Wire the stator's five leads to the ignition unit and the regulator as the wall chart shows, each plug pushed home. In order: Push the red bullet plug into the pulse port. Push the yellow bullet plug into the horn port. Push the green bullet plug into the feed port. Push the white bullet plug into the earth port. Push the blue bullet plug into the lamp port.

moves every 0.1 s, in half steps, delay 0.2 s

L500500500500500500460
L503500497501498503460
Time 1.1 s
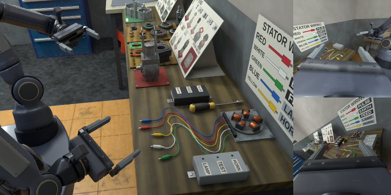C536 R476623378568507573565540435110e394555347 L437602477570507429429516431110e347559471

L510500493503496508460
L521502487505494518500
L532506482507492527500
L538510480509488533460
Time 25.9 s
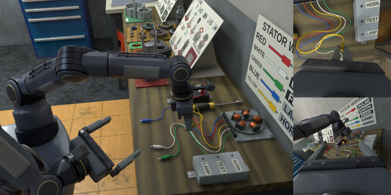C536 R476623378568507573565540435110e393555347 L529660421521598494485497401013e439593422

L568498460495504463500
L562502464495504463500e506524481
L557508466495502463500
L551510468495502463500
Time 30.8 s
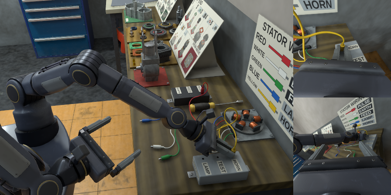C536 R476623377568507573565540435110e393555347 L561672402583552481477501403013e447600429

hold
hold
hold
hold
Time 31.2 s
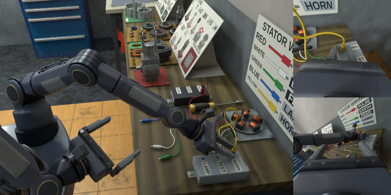C536 R476623378568507573565540435110e393555347 L561671402583552481477501403032e447600429

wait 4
Le504500515
Le507498523
Le511498534
Le514500541
L497500503e516502547
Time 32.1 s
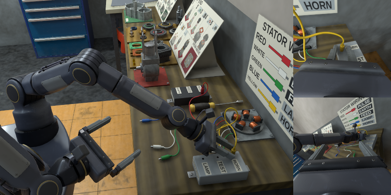C536 R476623377568507573565540435110e393555347 L561671402583552481477501403032e448600432

Le517504551
L497498501e517508551
Le518514552
Le518518554
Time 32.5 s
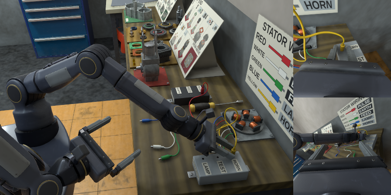C536 R476623378568507573565540435110e393555347 L561671402583552481477501403032e450600439

Le517522549
Le516526547
Le515530546
Le513534545
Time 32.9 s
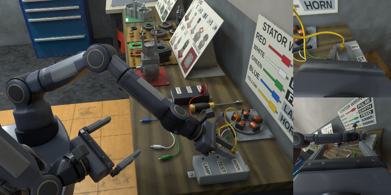C536 R476623378568507573565540435110e393555347 L561671402583552481477501403032e455605453

Le514538543
L490494502e508524536
L478486505499500502500
L464480508498496510500
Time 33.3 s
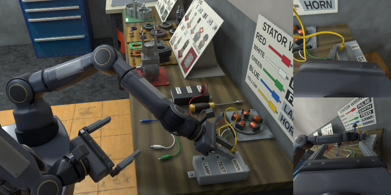C536 R476623378568507573565540435110e393555347 L561671402583552481477501403032e457611462

L451476511498492523500
L444478512498490534500
L440480511496490538500
L439484510497490536500
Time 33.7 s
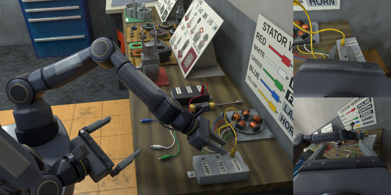C536 R476623378568507573565540435110e393555347 L551667404575564484482497402032e454604466

L437486509499490537500
L439488508498490539500
L439492508498490539500
L439496508496490538500
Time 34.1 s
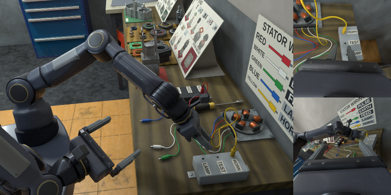C536 R476623378568507573565540435110e393555347 L539664406556582488491492401032e452600469

L439498508497490536500
L441500509499488537500
L446504509499488537500
L445508506498490539500
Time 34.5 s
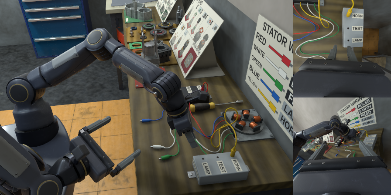C536 R476623378568507573565540435110e393555347 L528663408536593490500489401032e452599469

L449510506498490539500
L452512505498490539500
L456516505497490536500
L458518505497490536500
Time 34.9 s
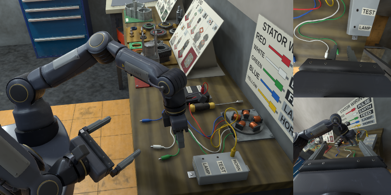C536 R476623378568507573565540435110e393555347 L516666409506599490512490401032e454603467

L463520505499490537500
L468522503499490537500
L474526504497490536500
L479528504497488536500
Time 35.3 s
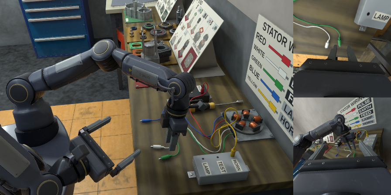C536 R476623378568507573565540435110e393555347 L509670410483598489521493402032e456608465

L484528502498490534500
L488522501499492528500
L493518501499494522500
L495510502
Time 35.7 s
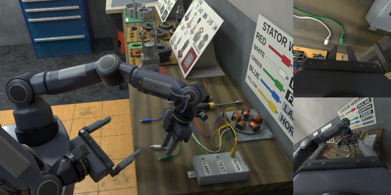C536 R476623378568507573565540435110e393555347 L505676410459590485530498405032e460619457

L497504501500500504500
L497498503
hold
hold
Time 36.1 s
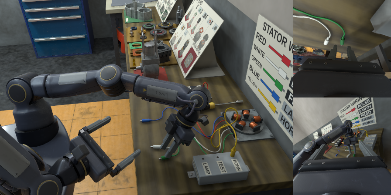C536 R476623378568507573565540435110e393555347 L505678410452586484532500405032e460626450

hold
L499506502
L497516501
L497524501
L497526503
